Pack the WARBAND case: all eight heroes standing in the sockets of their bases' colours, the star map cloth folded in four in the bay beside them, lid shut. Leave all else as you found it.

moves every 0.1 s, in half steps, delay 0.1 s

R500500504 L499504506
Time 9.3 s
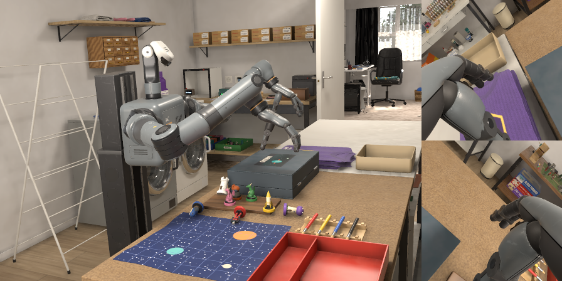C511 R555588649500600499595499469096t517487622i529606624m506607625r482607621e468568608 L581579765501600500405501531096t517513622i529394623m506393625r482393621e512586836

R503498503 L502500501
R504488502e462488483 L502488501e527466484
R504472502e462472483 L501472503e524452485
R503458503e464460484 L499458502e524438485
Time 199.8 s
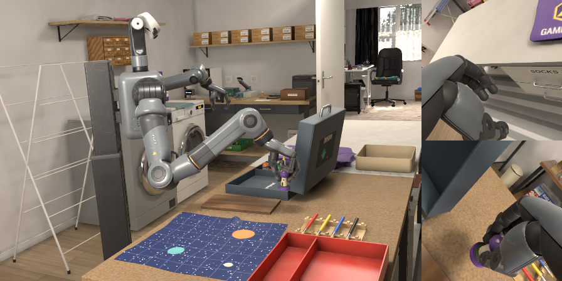C511 R552605626501600499600499495013t517532624i525560625m506563625r487540559e458608639 L511580851500600501405501467045t517484623i526423624m506423624r487459566e404554847

R472504601501494503500i500495499
R484506604502494501500t501510497r500501499
R501506606502494501500r500501499
R517504604502494501500r500502499
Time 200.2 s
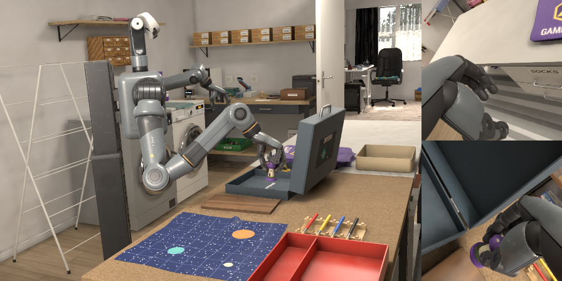C511 R546605648500600500600500499013t517532623i525560625m506563625r487541557e455610645 L511580851500600501405501467045t517484623i526423624m506423624r487459566e405554847

R534504601500494500500
R545504599500494500500
R548504598502494501500
R549504597502494501500
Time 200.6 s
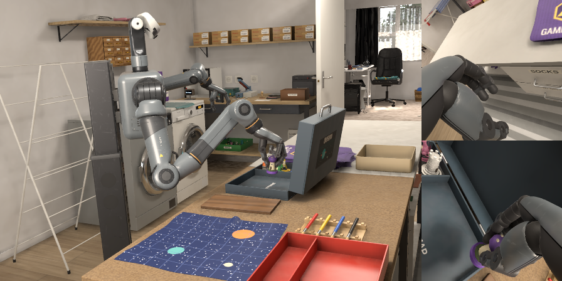C511 R553605670500600500600500503013t517532623i525560625m506563625r486543556e466611650 L511580851500600501405501467045t517484623i526423624m506423624r487459566e404554847

R549504597500494500500
R549502597
R549504597500496500500
R549504597500494500500
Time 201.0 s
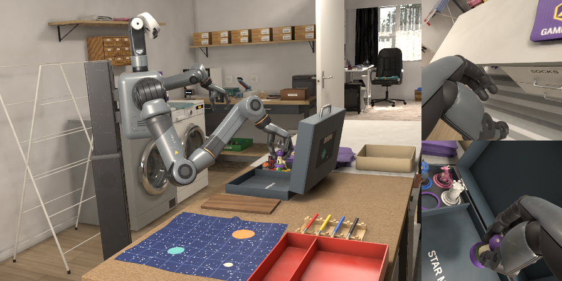C511 R563605691500600500600500507013t517532623i525560625m506563625r486543556e479609658 L511580851500600501405501467045t517484623i526423624m506423624r487459566e404554847

R550504597501494498500
R551504596501494498500
R548508592501494498500e543478517
R542518582501494498500e533480509
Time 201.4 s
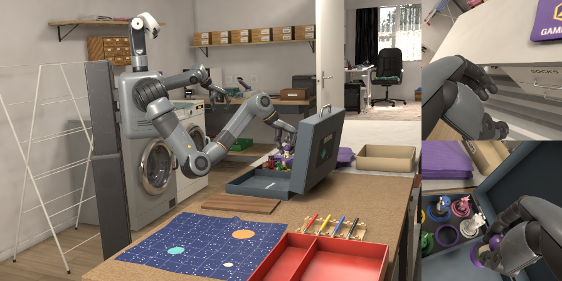C511 R573605712500600500599501511013t517532623i525560625m506563625r486543556e491604667 L511580851500600501405501467045t517484623i526423624m506423624r487459566e404554847

R529540553e505498504
R516558527
R508556510
R503542503
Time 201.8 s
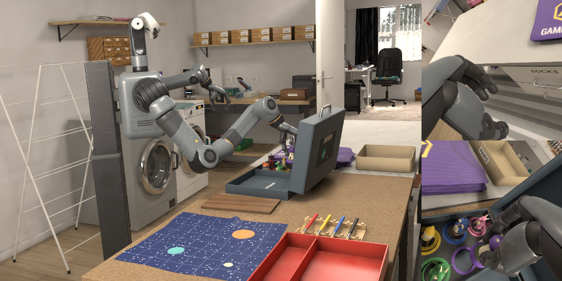C511 R578614722500600500599500513013t517532623i525560625m506563625r486543556e492603669 L511580851500600501405501467045t517484623i526423624m506423624r487459566e404554847

R502524501
R504510502
hold
hold
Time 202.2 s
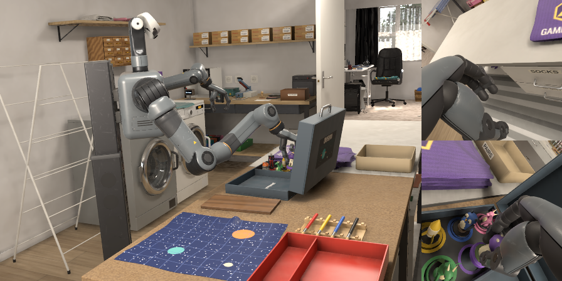C511 R578617722500600500599500513013t517532623i525560625m506563625r486543556e491604668 L511580851500600501405501467045t517484623i526423624m506423624r487459566e404554847

R499518502502500496500
R496532505503500493500
R497534503503500493500
R502528501502500495500
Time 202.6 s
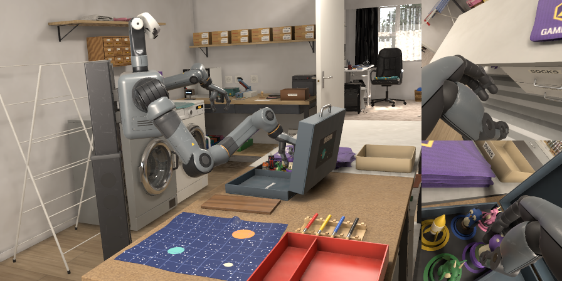C511 R577622723505600502599495513013t517532623i525560625m506563625r486543556e488606667 L511580851500600501405501467045t517484623i526423624m506423624r487459566e404554847

R507526499502500496500
R510522498
R509518500
R506514501
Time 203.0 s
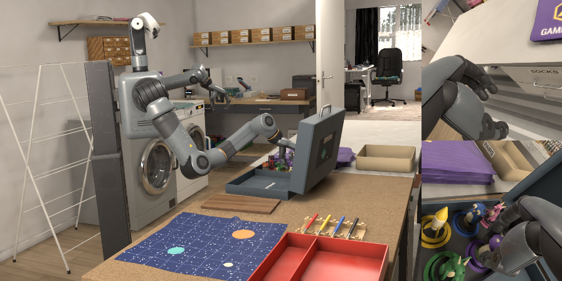C511 R578626722506600503599494513013t517532623i525560625m506563625r486543556e486607666 L511580851500600501405501467045t517484623i526423624m506423624r487459566e404554847

Rt501508498i500496499
Rt501509497i500496498
Rt501510497m500494497
hold
R504508500t501508498i500497499m500496498
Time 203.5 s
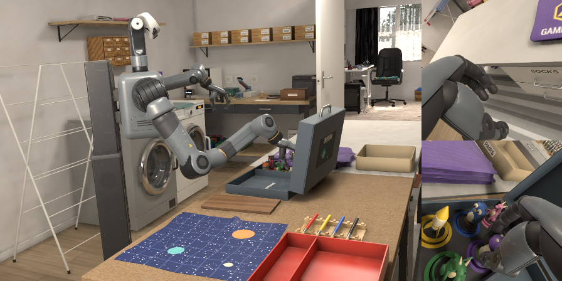C511 R578626723506600503599494513012t517532623i525559624m506562624r486543556e486607666 L511580851500600501405501467045t517484623i526423624m506423624r487459566e404554847

R504510500t500503500i500499500m500499500
R504514500t500499500i500501500m500501500
Rt500499500i500501500m500501500
Rt500498499i500502500m500502500
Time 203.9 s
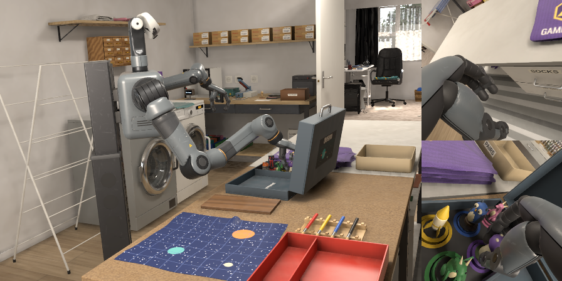C511 R578627723506600503599494513015t518530624i525560624m506564624r486543556e486607666 L511580851500600501405501467045t517484623i526423624m506423624r487459566e404554847

R503506499t500498499i500503500m500503500
Rt500495500i501508500m500506500r500499502
Rt499489500i501513500m500511500r500499505
R504500502i501512500r500499505 L509504500t500503500i500497500m500497500
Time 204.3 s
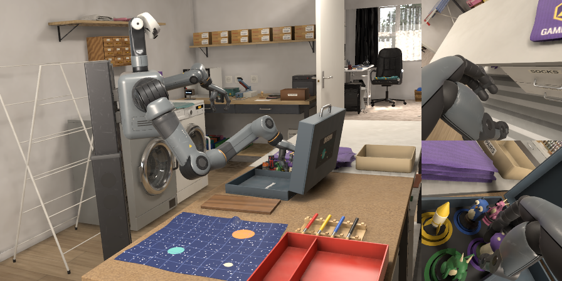C511 R578627722506600503599494513023t517527623i525565624m506568624r486542557e486607666 L511580851500600501405501467045t517484623i526423624m506423624r487459566e405554847

R503486503r500499505 L525508507500504500500t500504500i500496500m500496500
R503466503r500499505 L546514514500510500500
R504448502r500499504 L572522511497516501500
R504434500r500499503 L590526499497520501500
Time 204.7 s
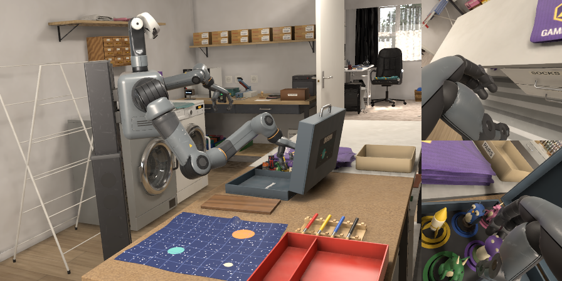C511 R577621722506600503599494513041t516518623i526575624m506576624r487541564e488606666 L517581853500600501404501472052t517487623i527419624m506419624r487459566e411550850

R503422484497496501500 L588526465498522499500
R499422464499494502500t500497500i500503500m500503500r500500501 L575526426499522497500
R487446433498490504500t500495500i501505500m500505500r500500501 L552522399499516497500
R477470406498488505500e471506438 L534516386498512499500
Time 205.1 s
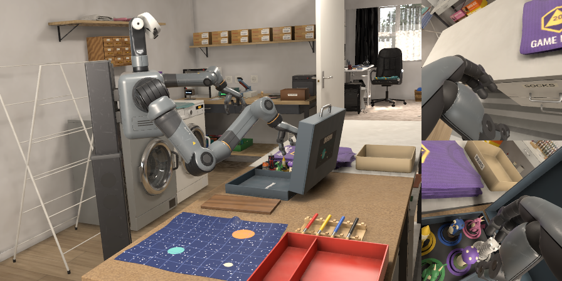C511 R577605717506600503599494516044t516517623i526577624m506577624r487540566e491604663 L532586844500600501401500486052t517488623i527419624m506419624r487459566e424537853

R469480398498488505500e459510431 L520514382498510499500e505512502
R465478403498488504500 L515514384e505534504
R459476407498488504500 L512512387498504499500e508538506
R457476415498490505500 L507508398e509522504
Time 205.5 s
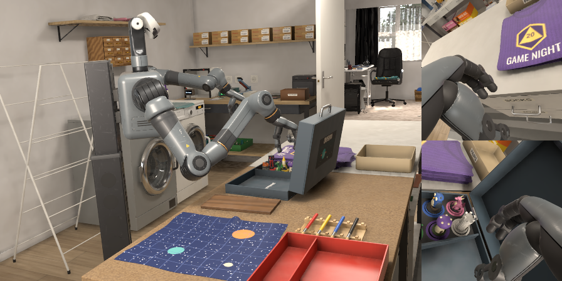C511 R567598692503600501596497526051t516513623i527580624m506581624r487540567e483605651 L533587818501600501400501491052t517488623i527419624m506419624r487459566e430536853

R470484440498494504500 L509506432498500499500e500486500
R485492469499496502500 L510506463e493478497
R492496483 L513508477e491482496
R493496486499498502500 L513506482e488478497
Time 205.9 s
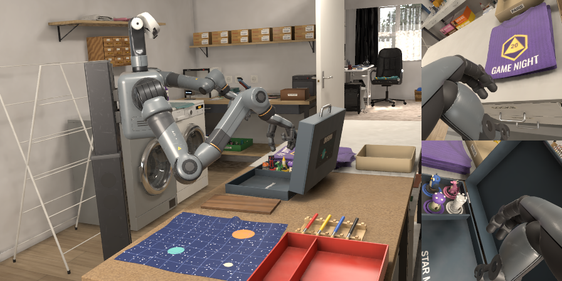C511 R562595683502600501595498530051t516513623i527580624m506581624r487540567e480605646 L532587807501600501400501492052t517488623i527419624m506419624r487459566e434538854

R493498486 L512506479500500500500e486512502
R492498483 L508504477e487564499
R492498483499498502500 L506502481500500500500e492614490
R492496483 L502504486e497654468
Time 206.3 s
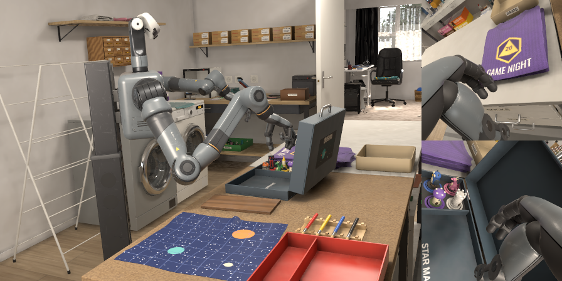C511 R560594679501600500595499531051t516513623i527580624m506581624r487540567e478605645 L532587803501600501400501493052t517488623i527419624m506419624r487459566e437555853

R490496482501498503500 L498506484501500503500e510678439
R488494477 L497506477e522672411
R488494477499498502500 L501504474e521628415
R495498487 L502504481e506560452
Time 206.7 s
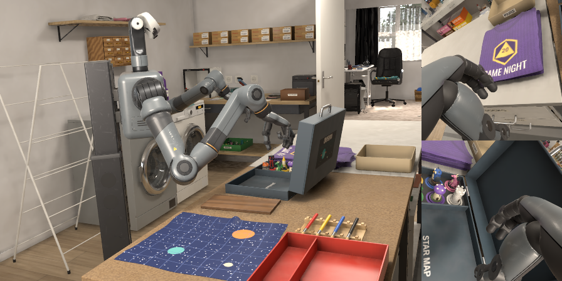C511 R557592675500600500595500532051t516513623i527580624m506581624r487540567e476605643 L531588799500600500400500493052t517488623i527419624m506419624r487459566e444588837

hold
hold
hold
hold
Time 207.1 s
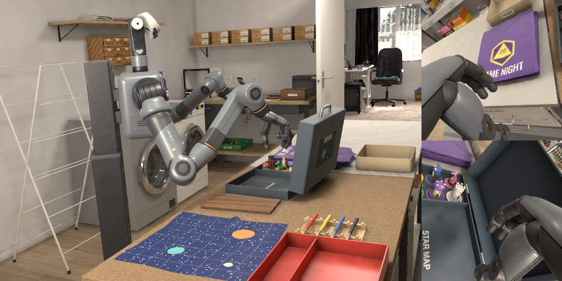C511 R556592674500600500595500533051t516513623i527580624m506581624r487540567e476605643 L531588797500600501400500492052t517488623i527419624m506419624r487459566e445590835

hold
L506504496
hold
hold
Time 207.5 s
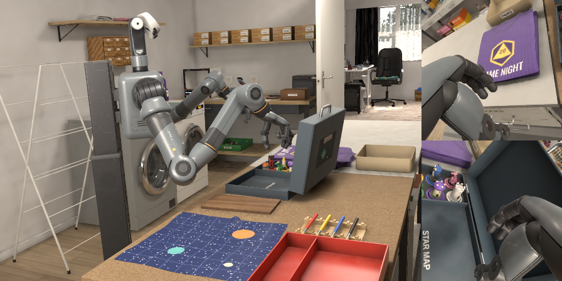C511 R556592674500600500595500533051t516513623i527580624m506581624r487540567e476605643 L531588797500600501400500493052t517488623i527419624m506419624r487459566e446590835

hold
hold
B495500500
B482500500
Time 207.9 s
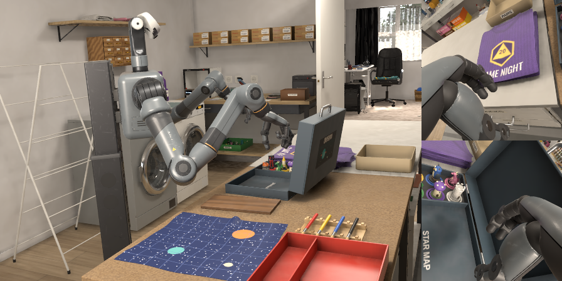C511 R556592673500600500595500533051t516513623i527580624m506581624r487540567e476605643 L531588797500600501400500493052t517488623i527419624m506419624r487459566e445590835

B467500500
B455500500
B451500499
B454500499
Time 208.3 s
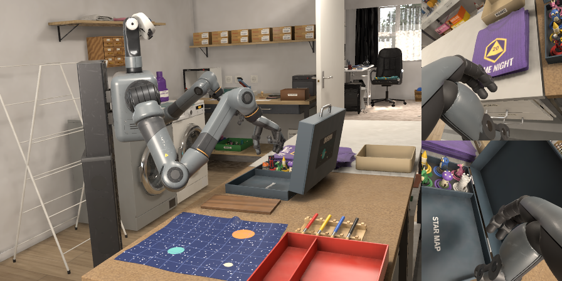C511 R541594667499600501595501532051t516513623i527580624m506581624r487540567e458605640 L517588790499600503400499493052t517488623i527419624m506419624r487459566e423591832

B465500500
B482500499
B496500496
B503500489
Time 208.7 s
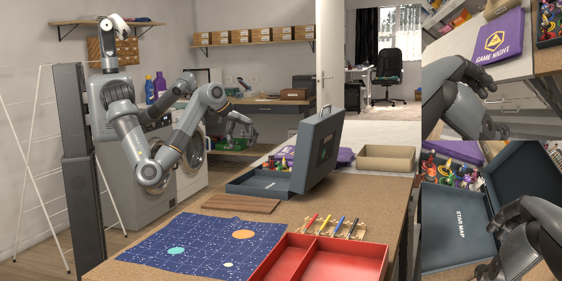C511 R524588673502600498594499533051t516513623i527580624m506581624r487540567e448605639 L499587796502600499400502493052t517488623i527419624m506419624r487459566e415591831

B505500478
R521518479 L521504479 B506500466
L498500499 B507500458
R482488520 B509500450
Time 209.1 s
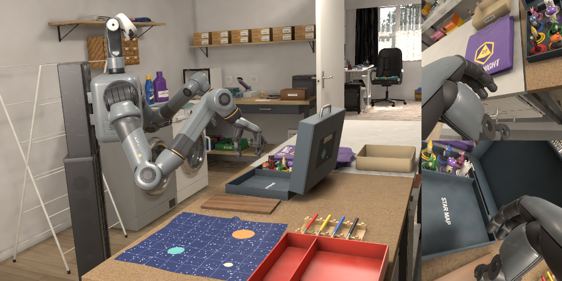C511 R530595654498600501597501524051t516513623i527580624m506581624r487540567e444605635 L516588779499600503400499501052t517488623i527419624m506419624r487459566e427591829

B511499438
B512499430
R500500509 B512498427
R511512490 L512506488 B512498425
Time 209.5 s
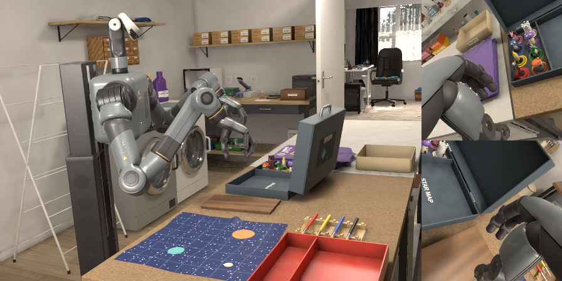C511 R515590636501600499600499505051t516513623i527580624m506581624r487540567e431605628 L526588762501600500402501520052t517488623i527419624m506419624r487459566e450591822

B513498422
B513498422
B514498422
R502502501 B513498423
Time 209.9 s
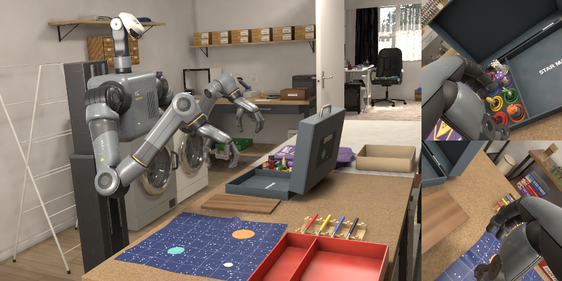C511 R499593607500600500598501481051t516513623i527580624m506581624r487540567e414605623 L540588725500600501410500544052t517488623i527419624m506419624r487459566e482591806

B513498426
B512498429
B511498435
B510498441
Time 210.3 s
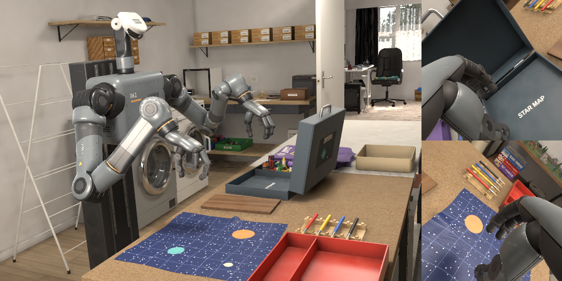C511 R475591588500600500591500458051t516513623i527580624m506581624r487540567e398605622 L543588693501600500423501564052t517488623i527419624m506419624r487459566e502591787

R508506497 L505506498 B509498449
B507498456
B506499466
R505498509 L502504510 B504499475
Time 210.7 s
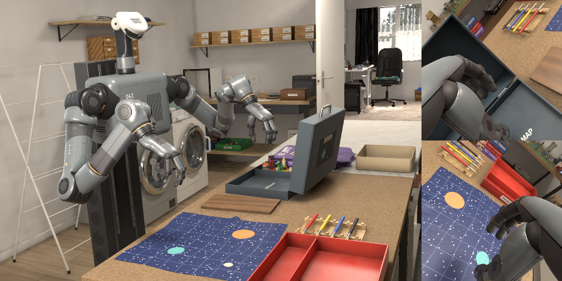C511 R461592578500600500585500447051t516513623i527580624m506581624r487540567e389605623 L542588675501600501432500573052t517488623i527419624m506419624r487459566e514591773

B502499485
R507502503 L505504504499500502500
hold
hold
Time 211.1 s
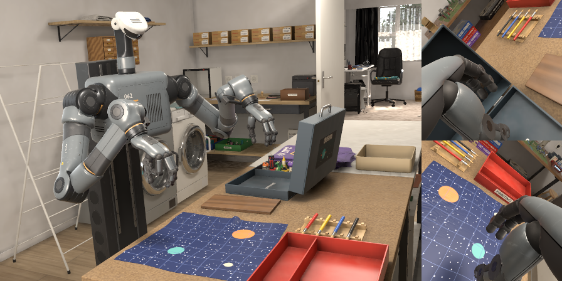C511 R460592578500600500584500445051t516513623i527580624m506581624r487540567e387605623 L542588673501600501433500574052t517488623i527419624m506419624r487459566e515591770

L503504503
hold
hold
R508504493 L505508485500498500500 B500500500
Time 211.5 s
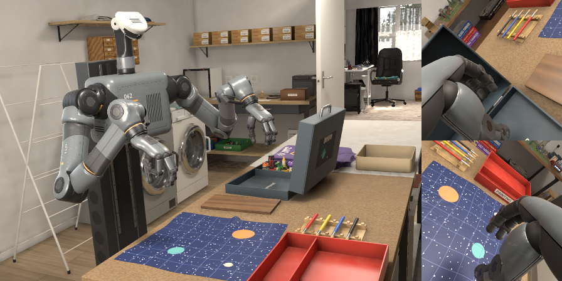C511 R460592578500600500584500445051t516513623i527580624m506581624r487540567e387605623 L542588673501600501433500574052t517488623i527419624m506419624r487459566e515591770

R514508480500498500500 L508514464
R522514466 L511520437499498502500
R528518458499496502500 L515526419498496504500
R534520449497494501500 L513528407497494503500
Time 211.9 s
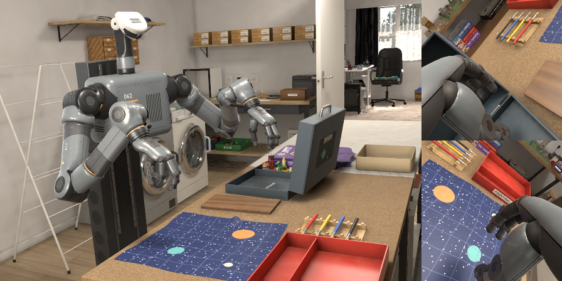C511 R463594571500600500585500447051t516513623i527580624m506581624r487540567e389604620 L544591660500600501431500572052t517488623i527419624m506419624r487459566e521590761

R537522442497494501500 L511530404497494501500
R535524441499494502500 L504530403497496501500
R533526440500494500500 L499532405497494501500
R532526440498494499500 L492536406498494499500
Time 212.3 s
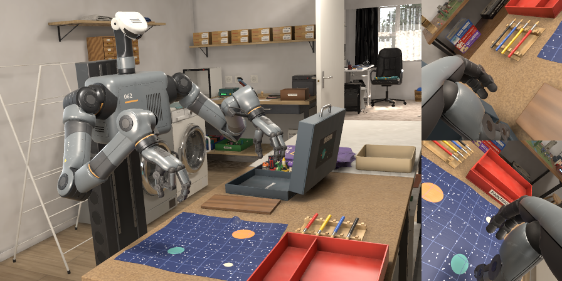C511 R471599558499600499587501451051t516513623i527580624m506581624r487540567e394600615 L544597639499600500428500569052t517488623i527419624m506419624r487459566e526590743

R530528439498494499500 L483538407498494499500
R527532440501492498500 L472540411500494500500
R522536442501490498500 L464544416500494500500
R517542444500488500500 L450546425498494499500
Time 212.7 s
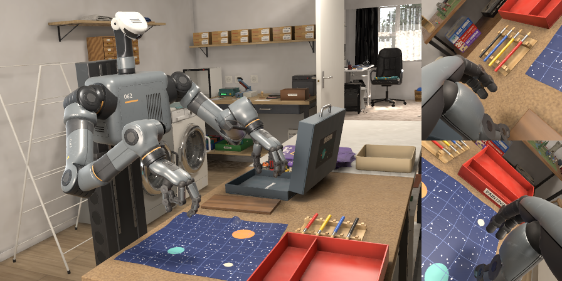C511 R477606542499600500591500458051t516513623i527580624m506581624r487540567e399596609 L537607617500600501424499565052t517488623i527419624m506419624r487459566e524590725

R508548449500486500500 L438548437498494499500
R497554459501484498500 L428548450498494499500e462502419
R487558470499484497500 L421548462500494500500e459502426
R484554482499488497500 L417546476500494500500
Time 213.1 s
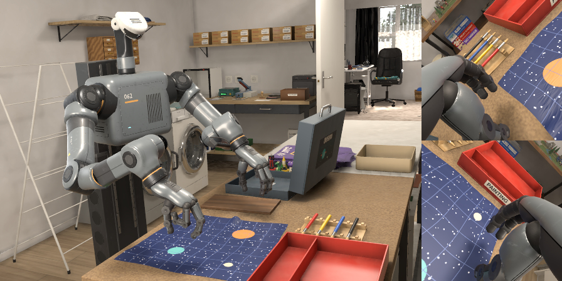C511 R476617534500600500594500467051t516513623i527580624m506581624r487540567e400593607 L523615607500600500422500562052t517488623i527419624m506419624r487459566e518592714

R485550493500492500500 L419548485499494502500
R491546500 L440554493
R498542504500498500500 L464556497e477496463
R503534503 L485550500e497484468
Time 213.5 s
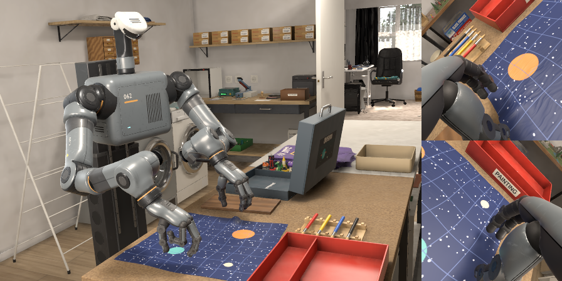C511 R474626533501600500596499471051t516513623i527580624m506581624r487540567e399594608 L509626604500600500420500560052t517488623i527419624m506419624r487459566e512595711

R503524503 L499538502e495486467
L503520503
R501504503
L501502503
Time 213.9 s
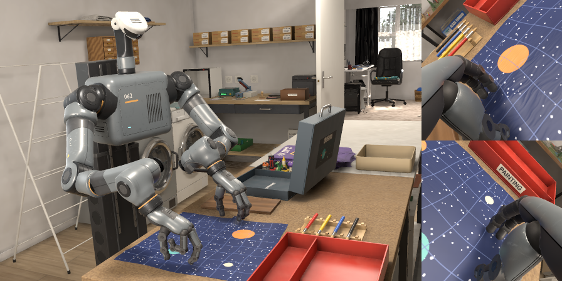C511 R474629533501600500596499471051t516513623i527580624m506581624r487540567e399595609 L508630604500600500420500560052t517488623i527419624m506419624r487459566e513595712

hold
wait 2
R500500504 L502502505
R499498508 L501502507
L501502507
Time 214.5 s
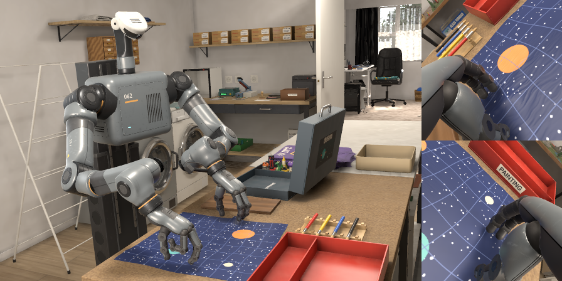C511 R474629533501600500596499471051t516513623i527580624m506581624r487540567e399595609 L508630604500600500420500560052t517488623i527419624m506419624r487459566e513595712

hold
L503502503
hold
R503502503 L502504501500498500500
R503508503499498502500 L494508495
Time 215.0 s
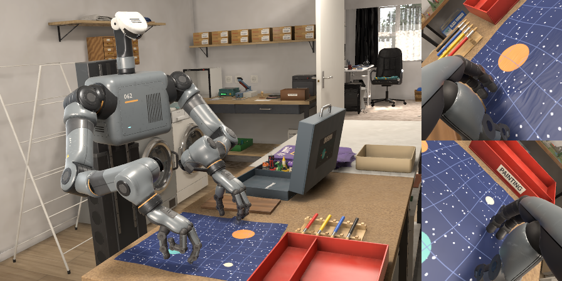C511 R474629533501600500596499471051t516513623i527580624m506581624r487540567e398595609 L508630605500600500420500560052t517488623i527419624m506419624r487459566e513595712

R503514503 L487514490
R502518501 L491518491
R501520503 L498520499
R501516503 L501518503
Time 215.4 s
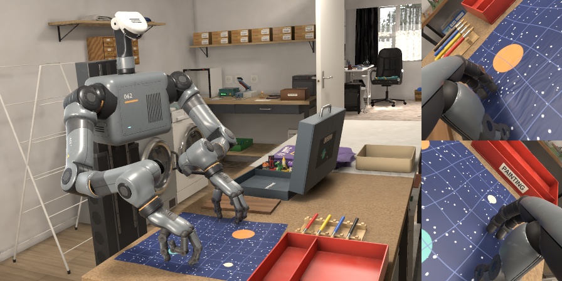C511 R474632533500600500596500472051t516513623i527580624m506581624r487540567e399595609 L506633603500600500420500560052t517488623i527419624m506419624r487459566e511595711

R501512503 L503514503
R501510503
Rt500504500i500498500m500498500 L503512503t500496501i500503501m500502501
Rt500506501i500495501m500495501 Lt500494500i500505500m500505500
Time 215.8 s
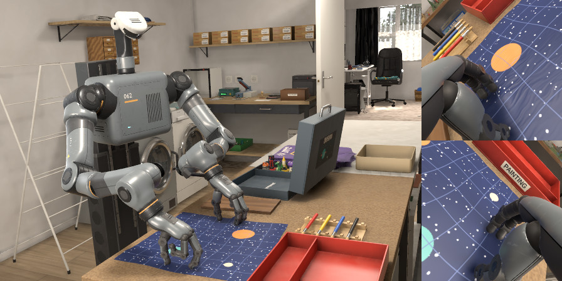C511 R474633533501600499596499471050t516513623i527580624m506581624r487540567e399596610 L506633603500600499420501560052t517487623i527419624m506419624r487459566e511595711

R501510503
Rt500504500i500495500m500495500 Lt500495500i500505500m500505500
R499512502t500504500i499494500m500495500 L503512503t500496500i500505500m500505500
Rt500504500i499494500m500495500 Lt500496500
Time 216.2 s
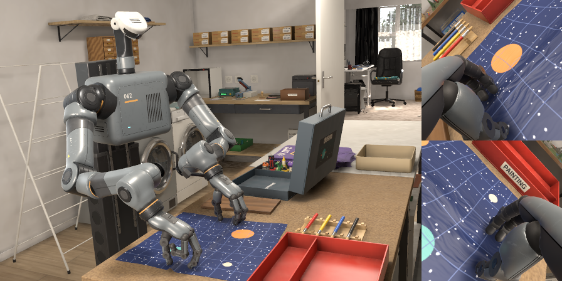C511 R475633533501600499596499472041t516518624i526576625m506576625r487540567e399596610 L506633603500600499420501560044t517484623i526423625m506424624r487459566e511595711

Rm500495500 Lt500496500i500505500m500505500
Rt501504500i499494500m500495500 Lt500496500i500505500m500505500
Rt500505500i499493500m500495500 L503512503502498501500t500496500
Rt500505500m500495500 Lt500495500i500505500m500505500
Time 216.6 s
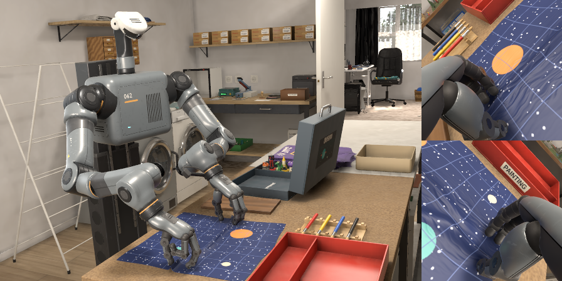C511 R475633533501600499596499472033t517522624i526573625m506570625r487540567e399596610 L506633603500600499420501560036t516481624i526427625m506430624r487459566e511596711

Rt500505500i499492499m500495500 Li500505500m500505500
R497512501t500505500i499492499m500495500 Lt501495500i499505500m500505500
Rt500505500i499492499m500495500 Lt501495500i499506500m500505500
Rt500506500i499494500m500495500 Lt500495500i499506500m500505500
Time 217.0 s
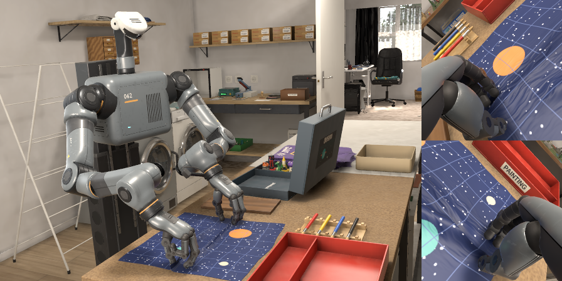C511 R475633534501600500596499472020t517528624i525564625m506563625r487540567e399596610 L506633603500600499419501559027t517477624i526430625m506436624r487459566e511596711

R500510500t500506500i499495500m500495500 Lt500495500i499507500m500505500
Rt500506500i500495500m500495500 L503512503t500495500i499507499m500505500
Rt500507500i499494500m500494500 Lt500495500i499508499m500505500
Rt500507500i499494500m500494500 Lt500495500i499507499m500505500
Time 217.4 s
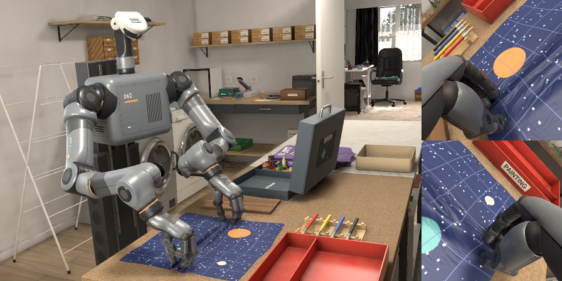C511 R474633533500600500596500472008t516533624i525558625m506557625r487540567e399596609 L506633603500600499419501559016t517472624i525437625m506442625r487459566e511596711

Rt500508499i499494499m500494499 Lt500494500i499506500m500505500
Rt501508499i499493499m500494499 Lt500494500i500505500m500505500
Rt501504499i499494499m500494499 Lt500493500i500505500m500505500
Ri499494499m500494499 Lt500492499i499506500m500505500
